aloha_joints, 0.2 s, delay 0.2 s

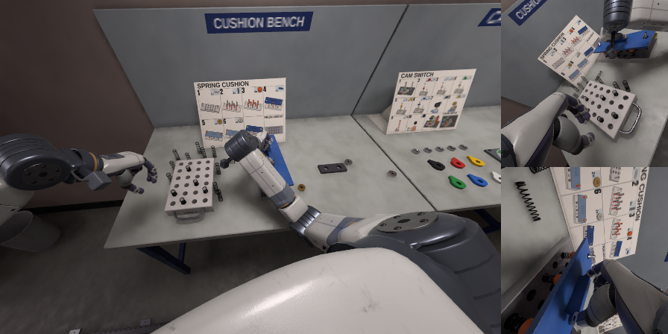R joints 24 10 -21 111 -37 -109 -1, 525 -299 110, -18 -65 -74, 96 -26 0, 50, tips 15 3 125, 16 90 127, 7 45 63, -10 43 56, -22 41 51. L joints 65 51 -58 121 71 -73 18, 494 127 192, 0 0 -100, -70 72 0, 25, tips 15 -27 124, 24 -67 125, 6 -67 126, -10 -40 66, -21 -39 59. Torso joints 718. Base. Camera 122 -33 586, 59 -27 -76, -41 -91 0
[1.130, 0.890, -1.011, 2.105, 1.241, -1.267, 0.314, 0.26, 0.015, -0.027, 0.124, 0.024, -0.067, 0.125, 0.006, -0.067, 0.126, -0.010, -0.040, 0.066, -0.021, -0.039, 0.059, 0.419, 0.177, -0.361, 1.934, -0.643, -1.907, -0.015, 0.52, 0.015, 0.003, 0.125, 0.016, 0.090, 0.127, 0.007, 0.045, 0.063, -0.010, 0.043, 0.056, -0.022, 0.041, 0.051, 0.718, 0.000, 0.000, 0.000]

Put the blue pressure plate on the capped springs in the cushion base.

[1.129, 0.894, -1.010, 2.108, 1.242, -1.265, 0.314, 0.27, 0.015, -0.027, 0.124, 0.024, -0.067, 0.125, 0.006, -0.067, 0.126, -0.010, -0.040, 0.066, -0.021, -0.039, 0.059, 0.430, 0.175, -0.367, 1.936, -0.650, -1.921, -0.027, 0.36, 0.016, 0.047, 0.119, 0.018, 0.045, 0.119, 0.007, 0.045, 0.063, -0.011, 0.043, 0.056, -0.021, 0.042, 0.052, 0.719, 0.000, 0.000, 0.000]
